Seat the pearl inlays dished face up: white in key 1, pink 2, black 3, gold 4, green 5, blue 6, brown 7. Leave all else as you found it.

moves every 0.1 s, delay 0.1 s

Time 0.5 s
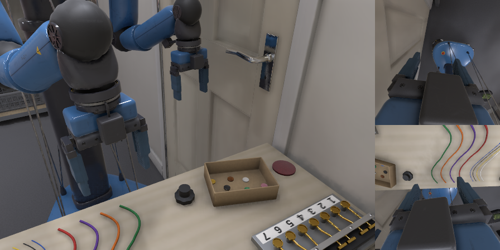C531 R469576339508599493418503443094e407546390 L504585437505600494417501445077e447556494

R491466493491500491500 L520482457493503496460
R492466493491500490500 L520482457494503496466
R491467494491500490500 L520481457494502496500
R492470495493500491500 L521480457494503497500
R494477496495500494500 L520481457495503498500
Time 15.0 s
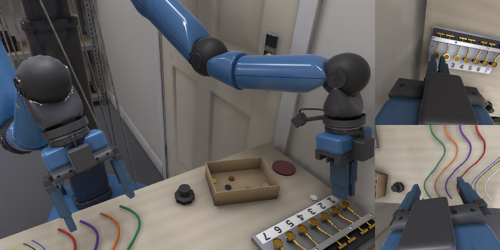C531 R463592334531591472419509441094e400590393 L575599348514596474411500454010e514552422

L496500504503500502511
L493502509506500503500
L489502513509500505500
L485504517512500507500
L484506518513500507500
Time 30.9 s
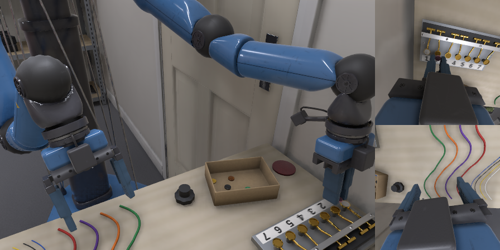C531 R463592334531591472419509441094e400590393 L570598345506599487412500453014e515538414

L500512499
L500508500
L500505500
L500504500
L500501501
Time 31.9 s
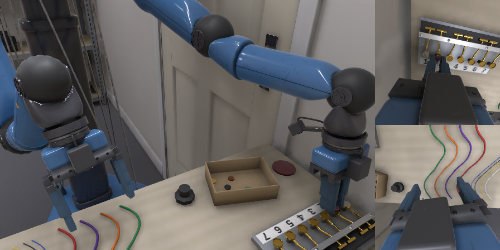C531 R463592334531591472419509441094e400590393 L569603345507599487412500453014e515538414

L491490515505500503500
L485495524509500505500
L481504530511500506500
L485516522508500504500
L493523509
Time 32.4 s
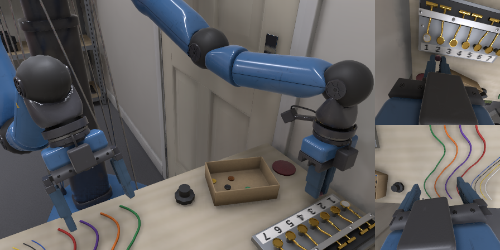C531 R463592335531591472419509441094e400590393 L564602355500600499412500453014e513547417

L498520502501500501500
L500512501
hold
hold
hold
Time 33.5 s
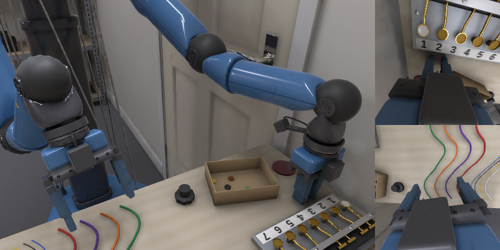C531 R463592334531591472419509441094e400590393 L562610358499600502412500453021e512549418

hold
hold
hold
L500499500
hold
hold
hold
L500499500500500500491
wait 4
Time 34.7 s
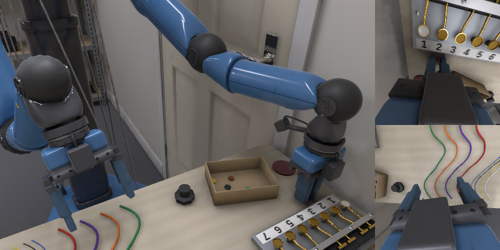C531 R463592334531591472419509441094e400590393 L562610357499600502412500453014e512549418

hold
hold
hold
L499496501
L500491500
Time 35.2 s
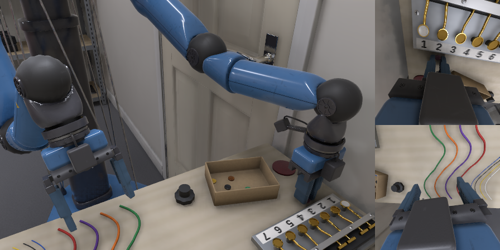C531 R463592334531591472419509441094e400590393 L562610358499600502412500453014e512549418

L500481499
L502472497499500499500
L510476485495500497500
L517485473491500495500
L517493473491500495500
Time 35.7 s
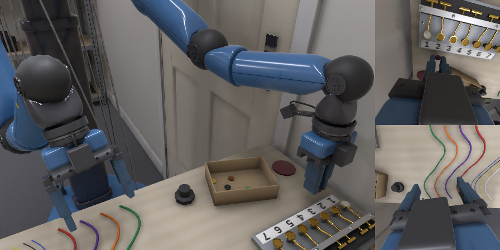C531 R463592335531591472419509441094e400590393 L565599353502600497412500453014e513546417

L514498478492500496500
L508500488
L503499497498500499500
L500499500
hold
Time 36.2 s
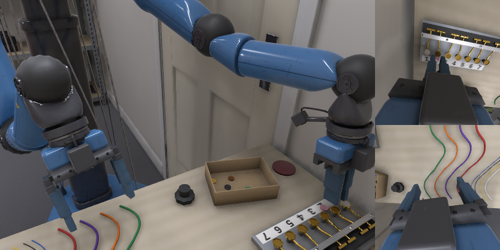C531 R463592334531591472419509441094e400590393 L570598345506599487412500453012e515537414

hold
R500489500498500497500 L499489502502500501509
R500476500495500494500 L497478505504500502500
R499466500493500492500 L495466507506500503500
R499462501492500491500 L494461509507500504500
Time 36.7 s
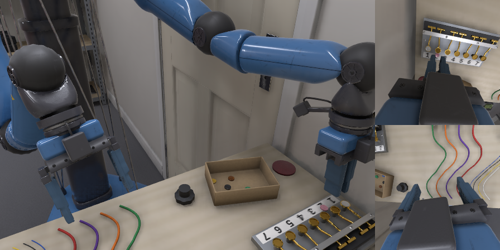C531 R463585334536587467420510441094e400590393 L569592347504600491412500453013e515536414

R500466500492500492500 L495465508506500503500
R500476500494500494500 L497477506504500502500
R500488500 L499488502502500501500
hold
hold
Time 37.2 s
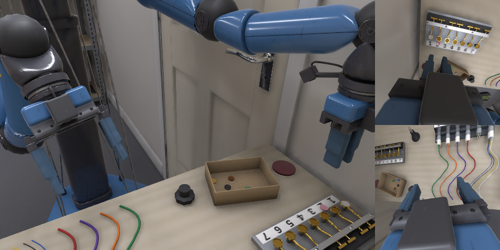C531 R462572335545579458421513440094e401589392 L567579349501600499412500453021e517527412

R500500500
L499500501
R500504501e500504500 L499504501e500503500
R500511501e500512500 L500512500e501508499
R500519500e499519501 L500519500e500515499
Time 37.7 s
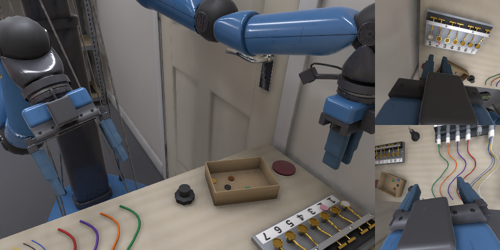C531 R463574335545579459421513440094e401590392 L567580349501600499412500453021e517528412

R500525499e497522503 L500525500e500520500
R500522500e498521502 L500522500500500500500e500519500
R500519500e500520500 L500519500e500518500
R500519500e500520500 L500518500e500519500
R500519500e500520500 L499519501e500520500
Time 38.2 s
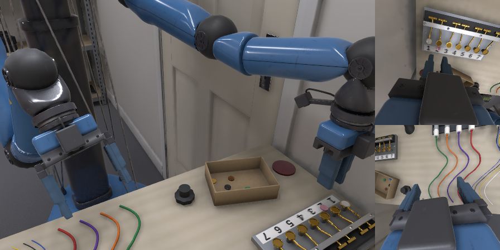C531 R463586334545579459421513440094e400601393 L567592349500600499412500453021e517538412

R500518500e500519500 L499518501e500519500
R500517500e501518500 L500517500e500518500
R500513501e503517497 L500513500e500517500
Re504511496 Le500510500
L500500500
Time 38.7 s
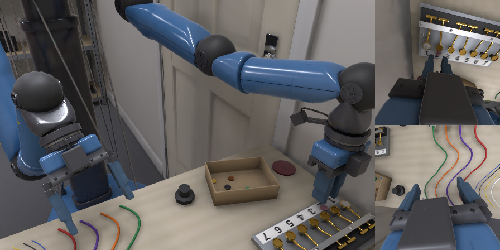C531 R463595335545579459421513440094e400611392 L567601349500600499412500453021e517548412

hold
R499501500
hold
hold
hold
hold
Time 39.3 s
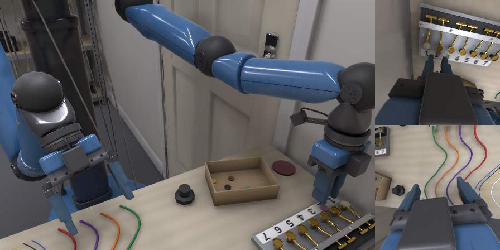C531 R463595334545579459421513440094e401611392 L567601349500600499412500453021e517549412

hold
L499509500
L499518500
L499518501
L500512500
L500506500
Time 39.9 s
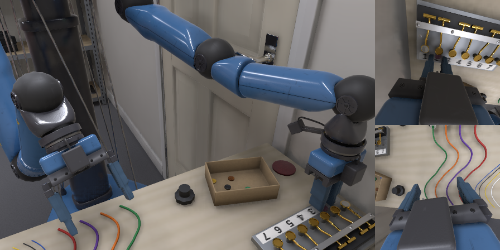C531 R463595334545579459421513440094e401611392 L567607349500600499412500453021e516551412

hold
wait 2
L500503500
L500502500
hold
hold
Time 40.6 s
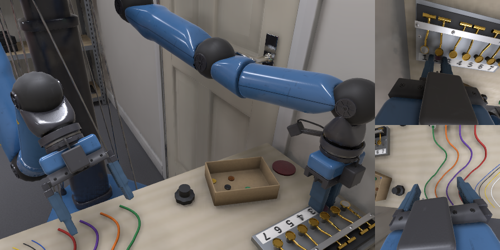C531 R463595334545579459421513440094e401611392 L567607349500600499412500453021e516550412

L500502500500500500490
hold
hold
hold
hold
hold
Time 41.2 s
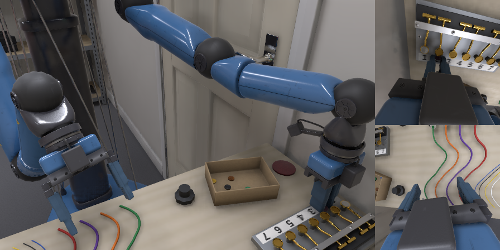C531 R463595334545579459421513440094e401611392 L567607349500600499412500453014e516550412

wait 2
L500498501
L500493501
L501483499499500499500
L501477498498500499500
L502482495495500497500
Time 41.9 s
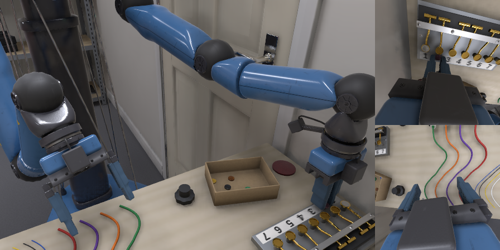C531 R463595334545579459421513440094e401611392 L567604349501600499412500453014e516551412

L505491492492500495500
L506498492491500496500
L505500493493500497500
L503500496496500498500
hold
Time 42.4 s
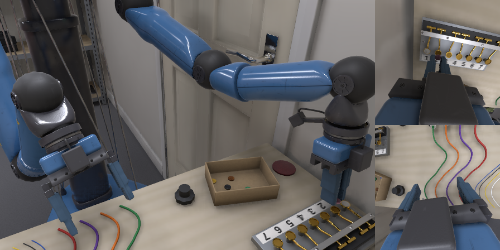C531 R463595334545579459421513440094e401611392 L569599346507599486412500453014e516558414

hold
hold
hold
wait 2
L500505500499500499500
L500511500498500498500
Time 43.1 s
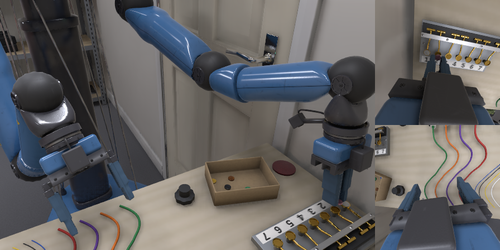C531 R463595334545579459421513440094e401611392 L570599345508598484412500453014e515559414

L500511500
L500508499499500500500
L500505500
L500503500
L500504501
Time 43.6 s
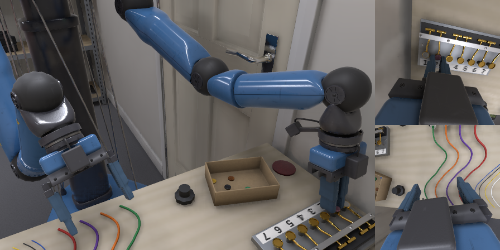C531 R463595334545579459421513440094e401611392 L570603345509598482412500453014e515563416

L499504502
hold
L499504503
hold
hold
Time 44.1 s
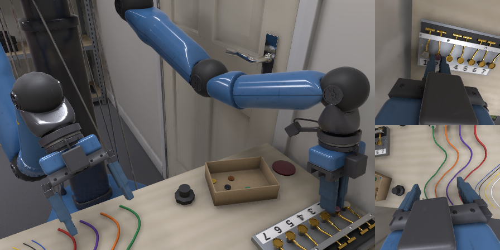C531 R463595334545579459421513440094e401611392 L570604345510598481412500453014e514564416

hold
L498504503
hold
hold
L498504503502500501510
L498504503502500501507
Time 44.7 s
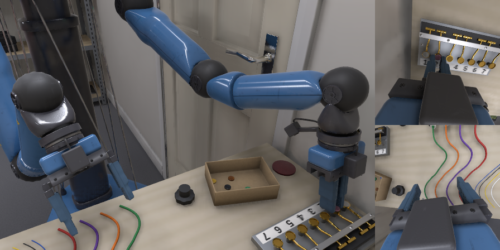C531 R463595334545579459421513440094e401611392 L570604345510598481412500453014e514564416

hold
hold
hold
hold
L500499500
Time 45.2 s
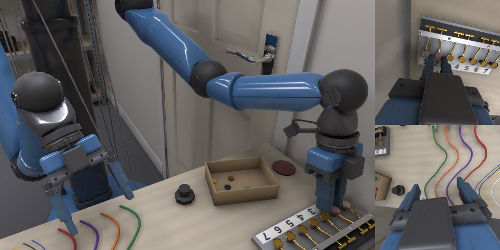C531 R463595335545579459421513440094e401611392 L569605346509598483412500453021e514565416

hold
R500500501
R500500501
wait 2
R500498500 L500498500
R500493500e501495499 L500493500e500496500
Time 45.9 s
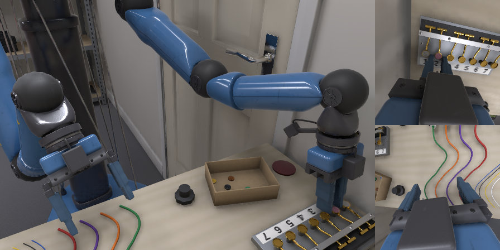C531 R463595335545579459421513440094e401611392 L569605346509598483412500453021e514564416

R500486500e501488499 L500486500e500489500
R499480500e501482499 L500479500e500482500
R499475501e503478498 L500474501e501479500
R500475501e502478498 L500475501e500479500
R500478500e500479500 L500479500e500480500
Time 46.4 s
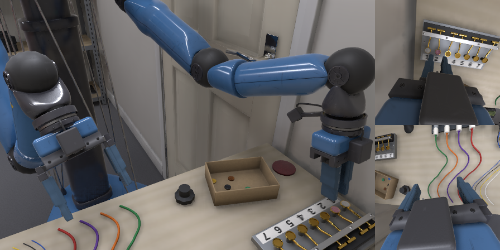C531 R463585335545579459421513440094e402604391 L569594346509598483412500453021e514557416

R500481500e499480501 L500481500e500480500
R500479500e500480500 L500479500e500480500
R500479500e500480500 L500479500e500480500
R500480500e499480501 L500480500e500481500
R500481500e499480501 L499480500e500481500
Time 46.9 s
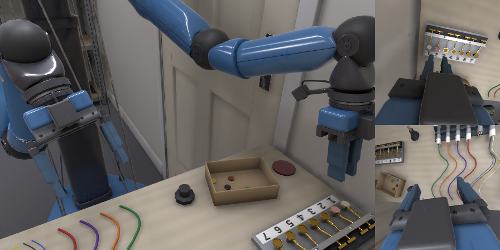C531 R463573334545579459421513440094e402592391 L569583346509598483412500453021e514546416

R500480500e500480500 L499479500e500481500
R499481500e499481501 L500481500e500481500
R499482501e498481502 L500482500e500481501
R500486501e496483504 L500486500e499483501
R500492500e497490503 L500493500e499491501
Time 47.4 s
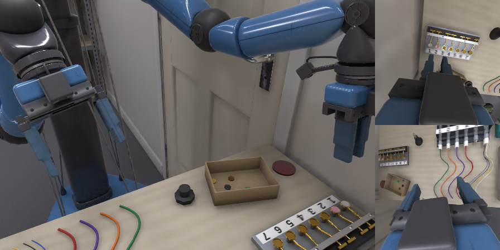C531 R463563335545579459421513440094e402581391 L569573346509598483412500453021e514535416

R500498500
hold
hold
hold
L493502503500503500500
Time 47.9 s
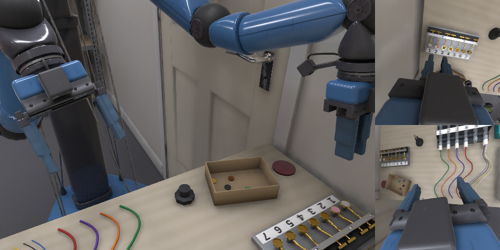C531 R463562334545579459421513440094e401579392 L569572346509598483412500453021e514532416

L485506507501507500500
L477512510503511500500
L472515511504514500500
L469516512505516501500
L469516513505516501500
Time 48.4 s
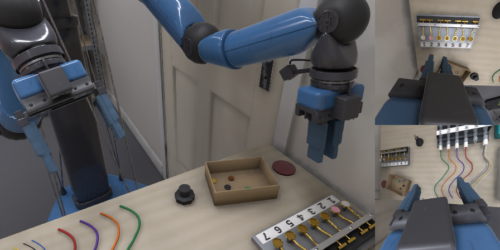C531 R463562335545579459421513440094e401579392 L558578351506599486404502471021e509543419

L469516513504516500500
L468516513504516500500
L469516513503516500500
L469517513502515499500
L469517513500515497500
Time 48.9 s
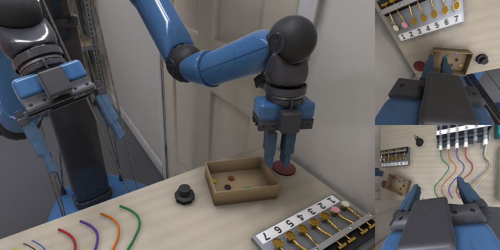C531 R463562335545579459421513440094e401579392 L541587358503600491400503501021e499557424

L469516513498516496500
L470516513499515496500
L471515512500514497500
L478512510501511498500
L485508506501508498500
